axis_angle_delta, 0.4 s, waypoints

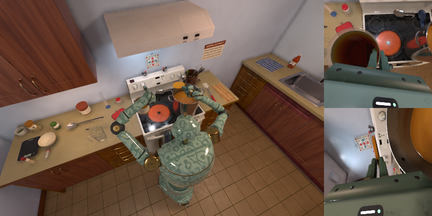R 580 -278 359, 94 19 -26, -26 -5 -96, 8. L 510 101 410, 56 -6 -83, -25 -96 -10, 8. Base. Camera -218 240 1234, 58 -21 -79, -38 -93 -3

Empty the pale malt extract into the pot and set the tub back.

right position: -0.1 0.1 0.1; rotation: -0.12 -0.98 0.15 0.1; gripper: 0.0
left position: -0.2 0.1 0.4; rotation: 0.94 -0.33 -0.01 1.4; gripper: 0.0
base: 0.3 -8.8 -0.1
